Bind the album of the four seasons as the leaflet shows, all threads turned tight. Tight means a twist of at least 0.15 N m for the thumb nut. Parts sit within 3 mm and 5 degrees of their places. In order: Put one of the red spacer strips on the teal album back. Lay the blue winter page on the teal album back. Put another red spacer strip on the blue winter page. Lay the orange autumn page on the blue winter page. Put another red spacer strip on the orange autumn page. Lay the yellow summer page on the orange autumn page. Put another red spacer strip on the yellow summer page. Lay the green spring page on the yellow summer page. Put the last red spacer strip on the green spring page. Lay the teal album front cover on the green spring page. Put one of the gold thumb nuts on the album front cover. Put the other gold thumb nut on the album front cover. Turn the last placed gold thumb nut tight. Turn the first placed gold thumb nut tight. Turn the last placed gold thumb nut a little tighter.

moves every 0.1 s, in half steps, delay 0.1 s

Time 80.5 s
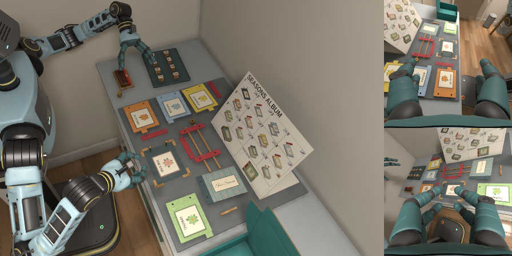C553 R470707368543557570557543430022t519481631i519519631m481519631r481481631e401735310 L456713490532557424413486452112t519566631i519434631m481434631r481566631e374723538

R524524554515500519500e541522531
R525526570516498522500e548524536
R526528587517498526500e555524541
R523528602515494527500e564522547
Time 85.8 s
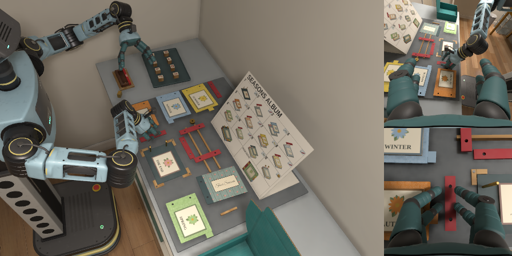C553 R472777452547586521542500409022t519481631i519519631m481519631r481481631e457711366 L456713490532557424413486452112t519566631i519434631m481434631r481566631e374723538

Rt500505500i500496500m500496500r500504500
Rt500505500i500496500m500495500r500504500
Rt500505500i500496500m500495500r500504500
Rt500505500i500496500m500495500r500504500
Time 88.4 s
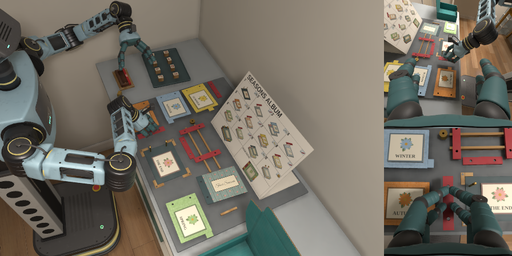C553 R471765446547586522542501409000t519496631i519509631m481511632r481489632e458706359 L456713490532557424413486452112t519566631i519434631m481434631r481566631e374723538

R496492469i500497499
R497496485500500500500
hold
hold
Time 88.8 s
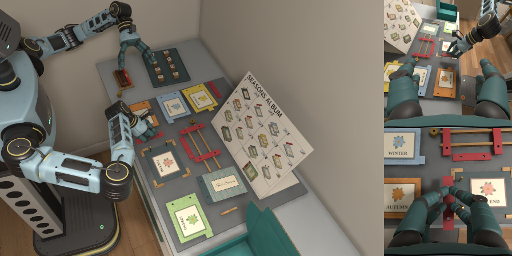C553 R471763439546586522541501409000t519496631i519509631m481511632r481489632e457705352 L456713490532557424413486452112t519566631i519434631m481434631r481566631e374723538

hold
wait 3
R514500491
R530502482
R540502473
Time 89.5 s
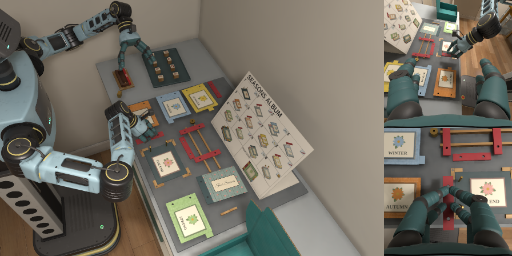C553 R471763439546586522541501409000t519496631i519509631m481511632r481489632e457705352 L456713490532557424413486452112t519566631i519434631m481434631r481566631e374723538

R538502473
R531502478
R522500484
hold
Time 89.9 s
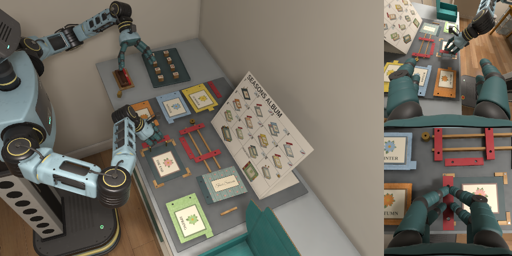C553 R478764434546586522541501409000t519496631i519509631m481511632r481489632e456704347 L456713490532557424413486452112t519566631i519434631m481434631r481566631e374723538

hold
R500502498
hold
R498506498500498500500
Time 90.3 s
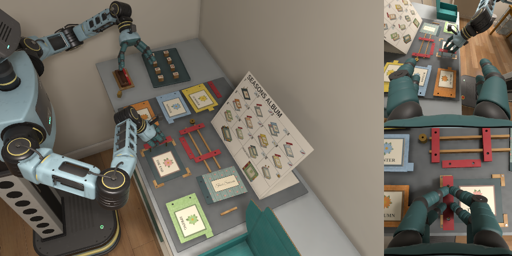C553 R480764434546586522541501409000t519496631i519509631m481511632r481489632e455704346 L456713490532557424413486452112t519566631i519434631m481434631r481566631e374723538

R498506500
R498508500
R498508500
R498510498
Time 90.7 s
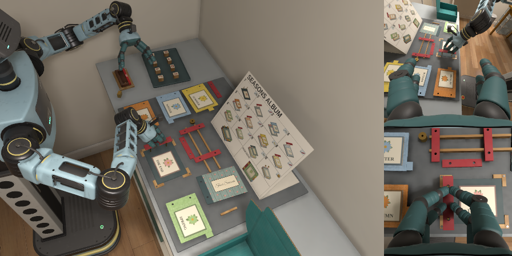C553 R480765434546586522542501409000t519496631i519509631m481511632r481489632e455705346 L456713490532557424413486452112t519566631i519434631m481434631r481566631e374723538

R498510498
R498512498
R498514498
R496518499
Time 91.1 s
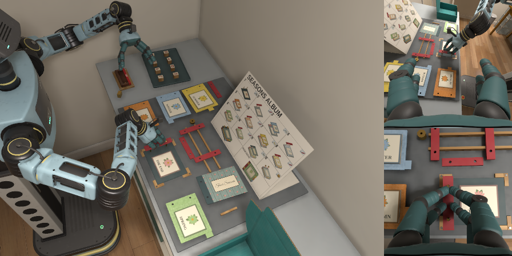C553 R480767434546586523542501409000t519496631i519509631m481511632r481489632e455705346 L456713490532557424413486452112t519566631i519434631m481434631r481566631e374723538

R496520499
R498520500
R498520498
R498522498e501502506
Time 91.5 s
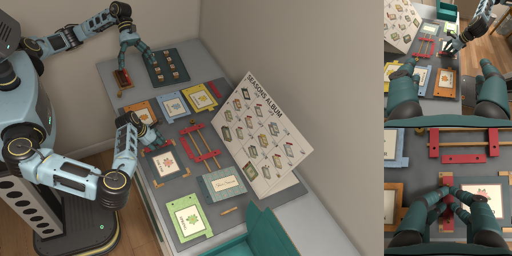C553 R479771434546586522542501409000t519496631i519509631m481511632r481489632e455707346 L456713490532557424413486452112t519566631i519434631m481434631r481566631e374723538

R498522498e501504506
R498516498
hold
hold
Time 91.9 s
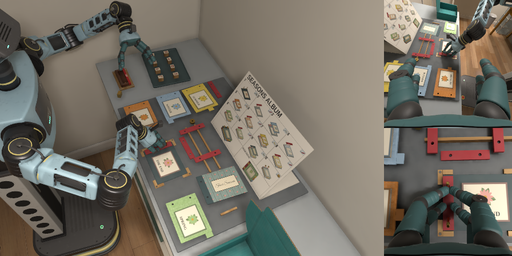C553 R480775434546586522542501409000t519496631i519509631m481511632r481489632e455708347 L456713490532557424413486452112t519566631i519434631m481434631r481566631e374723538

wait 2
Lt500505498i500495498m500495498r500505498
Lt500514493i500486493m500486493r500514493
Lt500523486i500477486m500477486r500523486
Lt500523484i500476484m500476484r500524484
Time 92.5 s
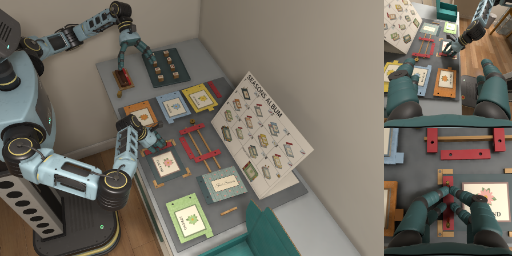C553 R480775433546586522542501409000t519496631i519509631m481511632r481489632e455708347 L456713490532557424413486452112t519571629i519430629m481430629r481570629e374723538

Li500483487m500483487r500517487
hold
hold
Lt500501499
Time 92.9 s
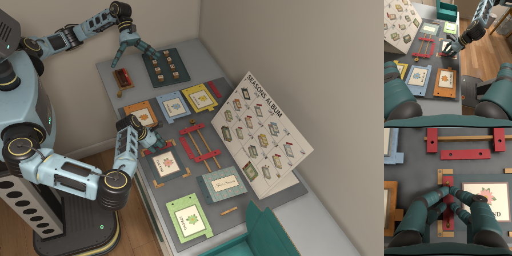C553 R480775433546586522542501409000t519496631i519509631m481511632r481489632e455708347 L456713490532557424413486452112t519593614i519407614m481407614r481593614e374723538

Rt500501499 Lt500494504i500506504m500506504r500494504
Lt500487509i500513509m500513509r500487508
Lt500487509i500513509m500513509
Rt500502499 Lt500487508i500513508m500513508r500488507
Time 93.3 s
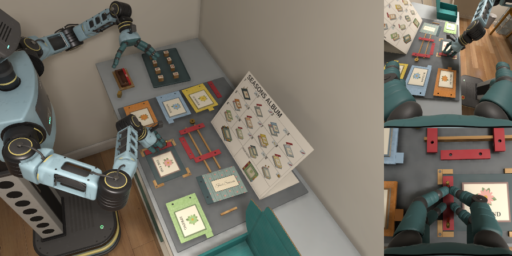C553 R480775433546586522542501409000t519495630i519508631m481511632r481489632e455708347 L456713490532557424413486452112t519585619i519414619m481413619r481586619e374723538

Lt500490506i500511506m500511506r500489507
Lt500489506i500509505m500509505r500489507
Lt500488506i500513507m500513507r500488507
Lt500489505r500488506
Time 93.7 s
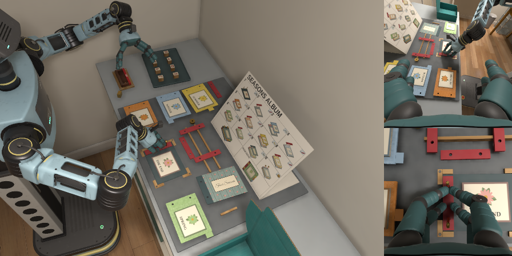C553 R480775433546586522542501409000t519495630i519508631m481511632r481489632e455708347 L456713490532557424413486452112t519572627i519426626m481426626r481574627e374723538

Lt500490503i500510504m500510504r500489504
Lt500486501i500509502m500509502r500490502
Lt500488500i500514501m500514501r500487501
Lt500489500i500513501m500513501r500488500
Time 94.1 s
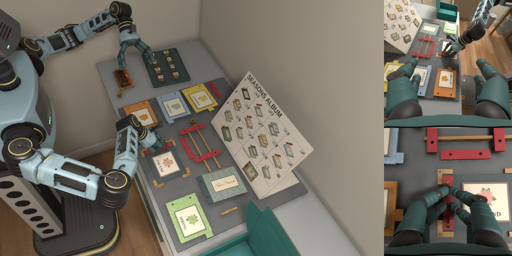C553 R480775433546586522542501409000t519495630i519508631m481511632r481489632e455708347 L456713490532557424413486452102t519557631i519438631m481438631r481561631e374723538

Lt500489500i500511500m500512500r500489500
Rt500503499 Lt500488500i500511500m500511500r500490500
Lt500489500i500510500m500511500r500489500
Lt500489500i500511500m500511500r500489500
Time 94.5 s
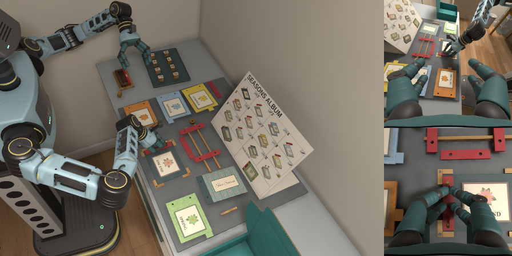C553 R480775433546586522542501409000t519495630i519508631m481511632r481489632e455708347 L456713490532557424413486452074t519543631i519452632m481452631r481548632e374723538

Lt500488500i500511500m500511500r500489500
Lt500490500i500511500m500511500r500489500
Lt500495500i500511500m500512500r500489500
Lt500496499i500505499m500505499r500495499
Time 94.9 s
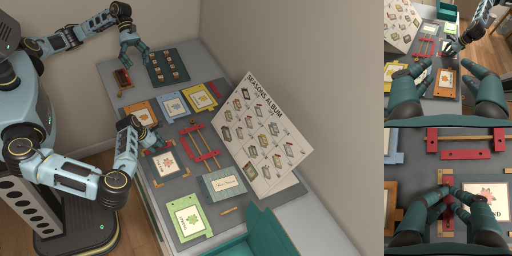C553 R479775433546586522542501409000t519495630i519508631m481511632r481489632e455708347 L456713490532557424413486452050t519530631i519464632m481464631r481536632e374723538

Rt500502499 Lt500484496i500521495m500521495r500479495
Lt500496499i500506499m500506499r500494499
Lt500489497i500520495m500520495r500480495
Lt500508502i500494502m500494502r500506502
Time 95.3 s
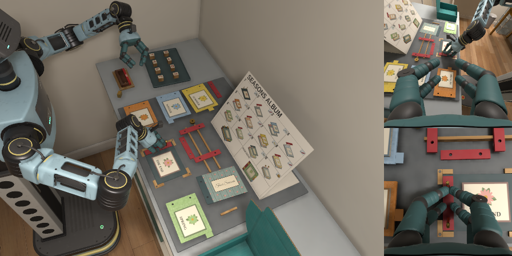C553 R479775433546586522542501409000t519495630i519508631m481511632r481489632e455708347 L456713490532557424413486452027t519521629i519478630m481478629r481522629e374723538

hold
hold
Li500495501
hold
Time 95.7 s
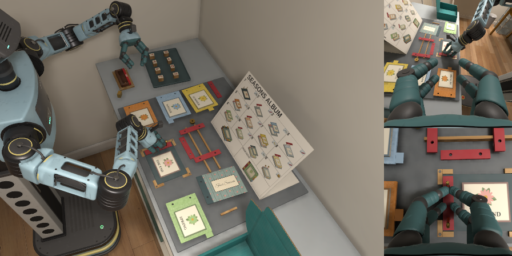C553 R479775433546586522542501409000t519495630i519508631m481511632r481489632e455708347 L456713490532557424413486452038t519527631i519473631m481474631r481527631e374723538

L496498497r500501500
hold
hold
L496498497
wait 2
L498498498
L501502496504498503500
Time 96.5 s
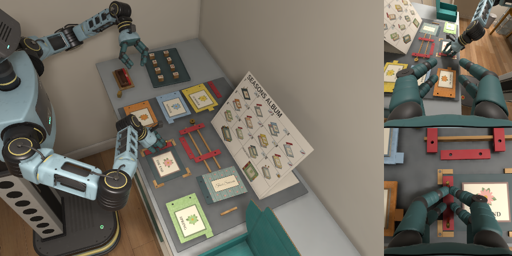C553 R479775433546586522542501409000t519495630i519508631m481511632r481489632e455708347 L456713490532557424413486452039t519528631i519473631m481472631r481528631e374723539

L502508488510490510500
L506520481518480522500e511472508
L509530475529466530500e512456513
L510542480536450536500e511442516
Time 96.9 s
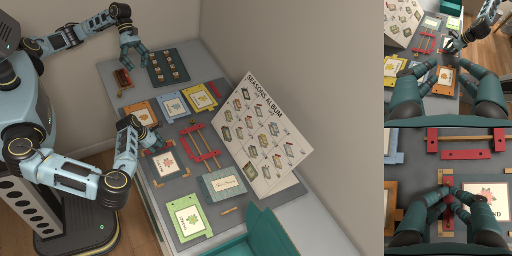C553 R479775434546586522542501409000t519495630i519508631m481511632r481489632e455708347 L457715488533564431418483445039t519528631i519473631m481472631r481528631e375722539

L510548490540434534500e511432516
L507552507541422529500e502426519
L504548523539412518500e499422516
L498542538533408507500e487426516
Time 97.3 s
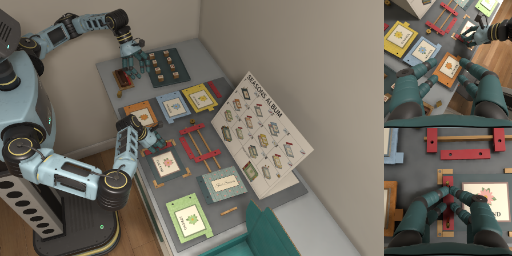C553 R480775433546586522542501409000t519495630i519508631m481511632r481489632e455708347 L459724488539585463450486415039t519528631i519472631m481472631r481528631e377710542

L495534546524410494500e481432513
L492526549515420487500e475440511
R498500500e500500498 L489518545509432484500e476454507
L489512536503446484500e481466504
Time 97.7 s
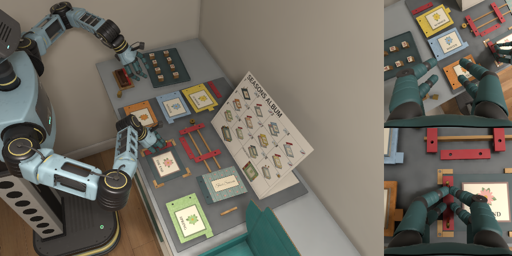C553 R479775433546586523542501409000t519495630i519508631m481511632r481489632e455708347 L459730497551586500500500400039t519528631i519472631m481472631r481528631e373698544

L491508525500462488500e485476503
L493504513500480492500
hold
L498498500
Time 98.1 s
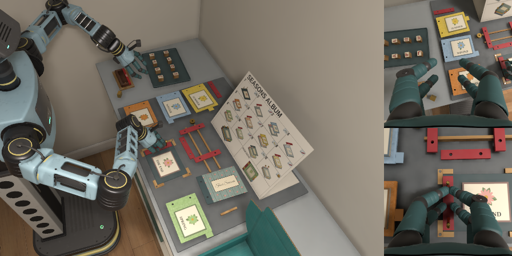C553 R479775434546586522542501409000t519495630i519508631m481511632r481489632e455708347 L458732501556582512521500402039t519528631i519472631m481472631r481528631e370693545

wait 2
R498500498t500500499i500498499m500494498r500506498
Rt500494501i500504500m500500499r500500499
Rt500487501i500510500m500506499r500494499
R498494500t500486501i500512501m500508499r500491499
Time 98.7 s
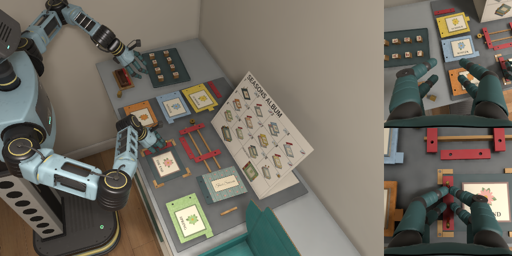C553 R480775433546586523542501409002t519492631i519510630m481512632r481489632e455708347 L458732501556582512521500402039t519528631i519472631m481472631r481528631e370693545

R498474500
R498448498
R502420488500502500500i500502500
R503400474500504500500
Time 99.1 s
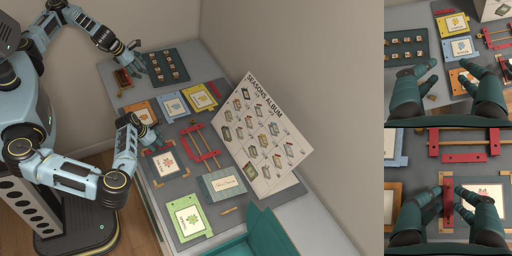C553 R479770433546586523542501409024t519480631i519520631m481519631r481481631e455707346 L458732501556582512521500402039t519528631i519472631m481472631r481528631e370693545

R507388454500508500500t500501500i500499500
R509384433500512500500
R512384419500514500500
R514386411498514500500
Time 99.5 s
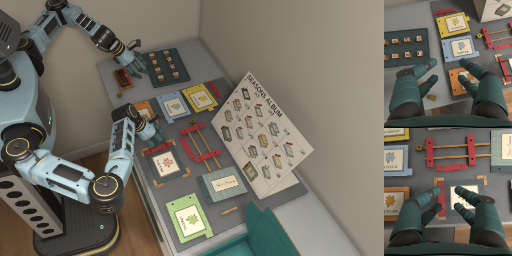C553 R481751425547586521538502407023t519481631i519520631m481519631r481480631e453699339 L458732501556582512521500402039t519528631i519472631m481472631r481528631e370693545

R514388409498514502500e460452435
R514390407498516502500
R515394405498516502500
R513396403498516502500
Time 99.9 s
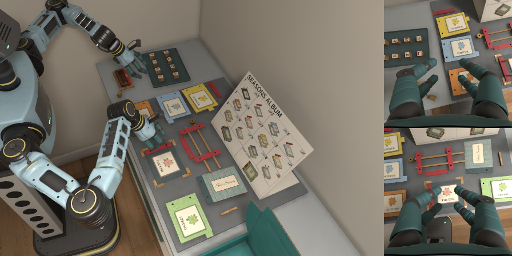C553 R484731409548586516530501405022t519481631i519519631m481519631r481480631e446691326 L458732501556582512521500402039t519528631i519472631m481472631r481528631e370693545

R516398399498518502500
R516400397498518500500
R515410403498516500500
R512424411498514500500
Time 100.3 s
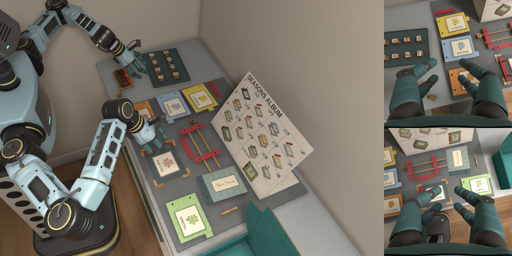C553 R486714392549586511520501402022t519481631i519519631m481519631r481480631e438688317 L458732501556582512521500402039t519528631i519472631m481472631r481528631e370693545

R510440429498512502500
R507456444498510502500
R504474468
R501488486500504500500
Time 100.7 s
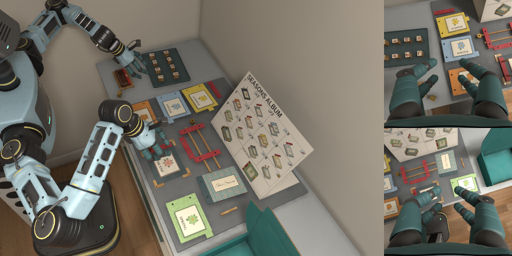C553 R488704380549587507514500401022t519481631i519519631m481519631r481480631e432687312 L458732501556582512521500402039t519528631i519472631m481472631r481528631e370693545

hold
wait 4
R498500502
hold
hold
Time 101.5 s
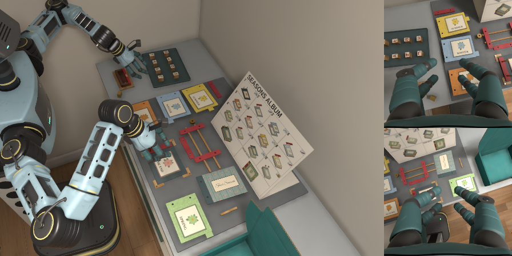C553 R488703379549587507513500401022t519481631i519519631m481519631r481480631e432687312 L458732501556582512521500402039t519528631i519472631m481472631r481528631e370693545

hold
B501500499
B508503490
B521508474
B533512459
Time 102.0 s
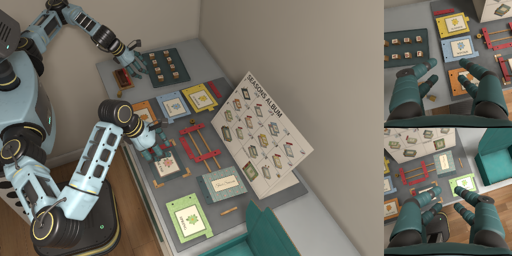C553 R488703378550587506512500401022t519481631i519519631m481519631r481480631e432687312 L459731501556582511520500402039t519528631i519472631m481472631r481528631e372693546

B539514454
B536513458
B525509471
B510504487
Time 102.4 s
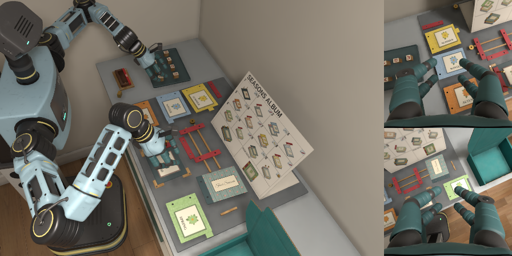C553 R497704372550587500500500400022t519481631i519519631m481519631r481480631e431687313 L482732497557582504508500400039t519528631i519472631m481472631r481528631e400693552

hold
hold
hold
hold
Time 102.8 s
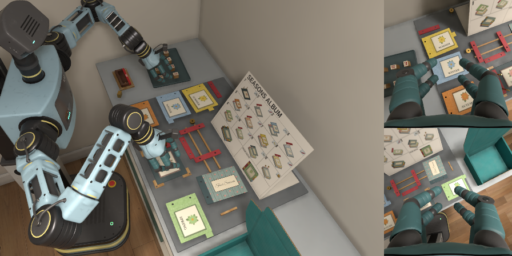C553 R495703370550586499498500400022t519481631i519519631m481519631r481480631e430687312 L484731495558582503506500400039t519528631i519472631m481472631r481528631e405693553

hold
hold
hold
hold
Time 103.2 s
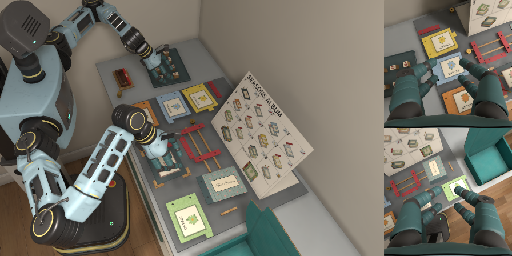C553 R497703370550587499498500400022t519481631i519519631m481519631r481480631e431687313 L486732496557582503506500400039t519528631i519472631m481472631r481528631e405693553

hold
hold
hold
L500506500499512506500t500508500i500492500m500492500r500508500
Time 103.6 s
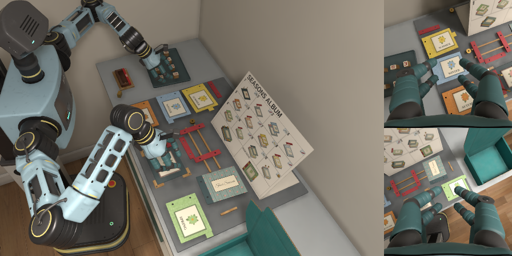C553 R497703370550587499497500400022t519481631i519519631m481519631r481480631e431687313 L485732496557582503506500400039t519528631i519472631m481472631r481528631e405693553

L502512500500526512500t500519500i500480500m500481500r500519500
L505524503502544521500t500518500
L509532504505556527500
L512540502508566532500
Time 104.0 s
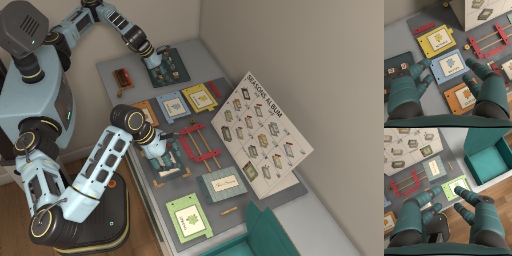C553 R497703370550587499498500400022t519481631i519519631m481519631r481480631e431687313 L486734496552585496493500400068t519543631i519459632m481459632r481541632e405693553

L512546500509572535500
L513550498514576533500
L513554498518576532500m500499500
L513556498523576529500
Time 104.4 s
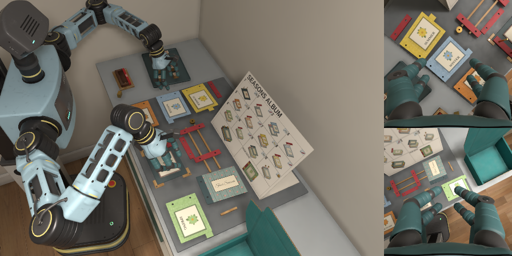C553 R497703370550587499498500400022t519481631i519519631m481519631r481480631e431687313 L488742496529595484453500412078t519547631i519453631m481454631r481547631e411695550

L513556498527576526500
L511554498528570522500
L509550498526560515500e553500460
L504546499518544510500e537502469
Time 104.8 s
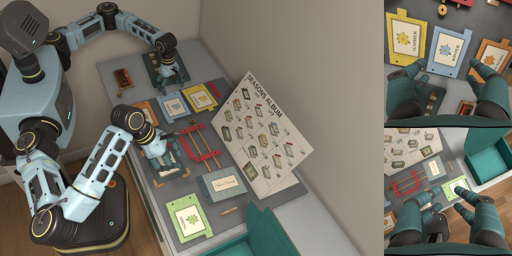C553 R497703370550587499497500400022t519481631i519519631m481519631r481480631e431687313 L490752496506599491419500442078t519547631i519453631m481453631r481547631e422697543

L502540500513530505500
L498528500
hold
hold
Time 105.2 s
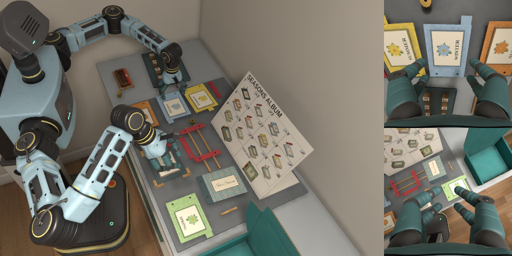C553 R497703370550587499497500400022t519481631i519519631m481519631r481480631e431687313 L491760495500600500408500461078t519547631i519453631m481453631r481547631e427697539

hold
L498498502500500500500
hold
L500510502
L500530500
